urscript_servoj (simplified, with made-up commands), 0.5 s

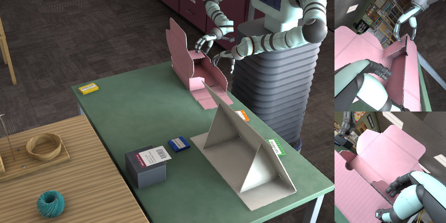R joints 19 44 -67 127 114 78 -112, 385 -99 874, 58 18 -79, 80 7 60, 36, tips 13 15 105, 18 63 105, 4 64 105. L joints 71 69 -94 120 58 -19 29, 403 123 905, 7 -16 -98, -45 87 -17, 72, tips 12 3 104, 18 -81 105, 3 -81 105. Torso joints 290. Base. Camera 1421 1504 1901, -37 -71 -59, -88 47 0
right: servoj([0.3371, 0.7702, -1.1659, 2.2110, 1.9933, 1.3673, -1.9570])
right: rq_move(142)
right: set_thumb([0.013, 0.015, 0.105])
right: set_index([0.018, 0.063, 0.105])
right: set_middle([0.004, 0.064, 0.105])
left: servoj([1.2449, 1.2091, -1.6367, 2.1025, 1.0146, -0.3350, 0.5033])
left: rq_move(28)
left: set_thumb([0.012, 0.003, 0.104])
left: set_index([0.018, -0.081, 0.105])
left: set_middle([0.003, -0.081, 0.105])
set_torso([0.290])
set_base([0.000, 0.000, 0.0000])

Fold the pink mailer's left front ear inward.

right: servoj([0.3347, 0.7696, -1.1675, 2.2008, 2.0036, 1.3641, -1.9419])
right: rq_move(189)
right: set_thumb([0.013, 0.015, 0.104])
right: set_index([0.018, 0.062, 0.105])
right: set_middle([0.004, 0.046, 0.101])
left: servoj([1.2479, 1.1152, -1.7155, 2.0062, 1.0422, -0.3758, 0.4596])
left: rq_move(45)
left: set_thumb([0.013, -0.001, 0.105])
left: set_index([0.018, -0.079, 0.105])
left: set_middle([0.003, -0.080, 0.105])
set_base([0.000, 0.000, 0.0001])
